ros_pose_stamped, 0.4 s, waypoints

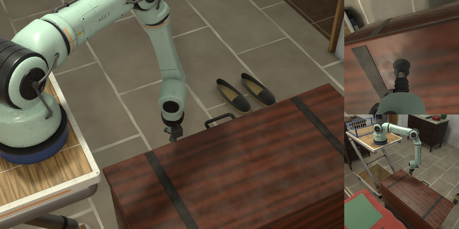R 678 110 576, 0 6 -100, 100 0 0, 40. Camera 233 -959 1867, 27 65 -71, 90 -42 -4
pose: {position: {x: 0.6776, y: 0.1100, z: 0.5762}, orientation: {x: -0.705, y: -0.708, z: -0.020, w: 0.023}}
gripper: {position: 0.0400}

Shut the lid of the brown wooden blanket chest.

pose: {position: {x: 0.6794, y: 0.0979, z: 0.6578}, orientation: {x: -0.698, y: -0.702, z: -0.088, w: 0.111}}
